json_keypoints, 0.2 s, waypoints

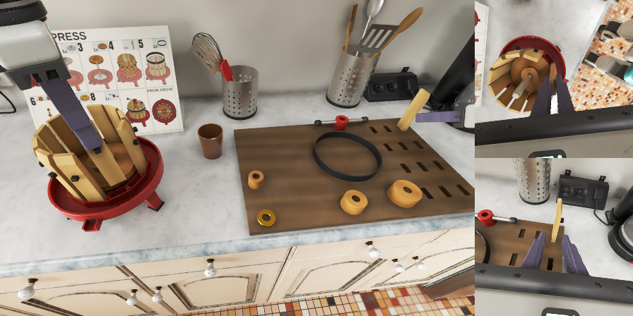R 651 -517 97, 78 11 -61, 13 -99 -1, 34. L 414 240 224, 0 0 -100, -80 -59 0, 11. Base. Head 1 46. Camera 150 1 456, 69 1 -72, 1 -100 0
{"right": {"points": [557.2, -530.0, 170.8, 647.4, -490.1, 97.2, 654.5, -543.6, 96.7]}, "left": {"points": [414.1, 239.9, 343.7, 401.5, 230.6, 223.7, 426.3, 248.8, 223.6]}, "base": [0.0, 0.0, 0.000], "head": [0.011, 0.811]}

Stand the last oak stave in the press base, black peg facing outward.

{"right": {"points": [558.7, -530.5, 170.1, 649.2, -491.4, 96.6, 655.9, -545.0, 96.2]}, "left": {"points": [414.1, 239.9, 343.8, 405.8, 233.7, 223.9, 421.9, 245.6, 223.8]}, "head": [0.010, 0.809]}
